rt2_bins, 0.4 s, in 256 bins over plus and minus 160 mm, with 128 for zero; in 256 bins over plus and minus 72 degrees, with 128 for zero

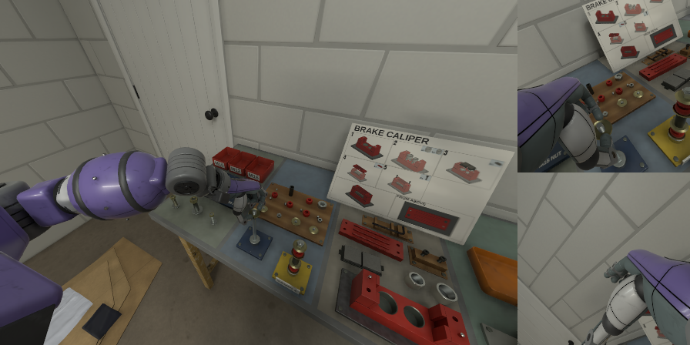R 459 -226 468, 37 92 -9, 91 -35 21, 96, tips 15 -12 123, 21 106 124, 4 106 125, -13 107 122. L 411 132 144, -8 -28 -96, -94 33 -2, 13, tips 18 -26 107, 17 -66 108, 6 -43 68, -10 -41 60. Base. Camera 142 28 522, 73 26 -63, 33 -94 0

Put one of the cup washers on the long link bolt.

0 128 128 128 128 128 128 0 128 128 128 128 128 128 128 128 128 128 128 128 127 128 87 123 130 128 227 128 128 128 128 128 128 128 128 128 128 128 128 128 128 128
